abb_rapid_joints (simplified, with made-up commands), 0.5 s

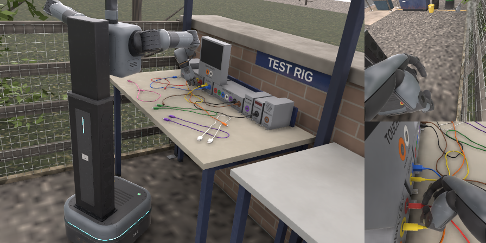R joints 84 32 -101 55 -99 84 12, 650 -180 875, 54 -14 -83, -67 -66 -33, 0, tips 17 37 108, 24 52 109, 6 44 69, -13 40 61. L joints 86 110 -107 120 -86 102 44, 281 438 991, 5 47 -88, 97 18 15, 18, tips 17 -22 108, 26 -71 109, 6 -44 74, -13 -41 66. Torso joints 677. Base. Camera -1252 -1207 1568, 79 46 -41, 53 -85 7
T_ROB_R: MoveAbsJ [84.2,31.9,-100.8,54.7,-98.9,84.3,11.6], v10, fine, tool0;
T_ROB_R: g_MoveTo 0.0;
T_ROB_R: Set_thumb [16.6,36.9,107.6];
T_ROB_R: Set_index [24.4,52.3,109.0];
T_ROB_R: Set_middle [5.6,43.7,69.1];
T_ROB_R: Set_ring [-13.2,40.4,61.4];
T_ROB_L: MoveAbsJ [86.4,110.4,-106.8,119.9,-86.2,102.1,43.9], v10, fine, tool0;
T_ROB_L: g_MoveTo 18.3;
T_ROB_L: Set_thumb [17.2,-22.4,107.6];
T_ROB_L: Set_index [26.1,-70.7,109.0];
T_ROB_L: Set_middle [5.6,-43.6,74.5];
T_ROB_L: Set_ring [-13.1,-40.6,66.5];
Set_torso [677.0];
Set_base [0.0,0.0,0.0];

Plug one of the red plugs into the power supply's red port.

T_ROB_R: MoveAbsJ [84.0,31.0,-100.6,51.8,-98.7,84.1,9.6], v30, fine, tool0;
T_ROB_R: Set_thumb [18.5,46.6,103.1];
T_ROB_R: Set_index [23.4,43.0,103.5];
T_ROB_R: Set_middle [5.6,44.2,64.3];
T_ROB_R: Set_ring [-13.2,41.4,57.8];
T_ROB_L: MoveAbsJ [86.4,109.9,-106.8,119.5,-86.0,102.1,44.0], v10, fine, tool0;
T_ROB_L: g_MoveTo 18.4;
T_ROB_L: Set_thumb [17.3,-22.3,107.7];
T_ROB_L: Set_index [26.4,-70.7,108.9];
T_ROB_L: Set_middle [5.6,-44.0,74.2];
T_ROB_L: Set_ring [-13.4,-40.7,65.9];
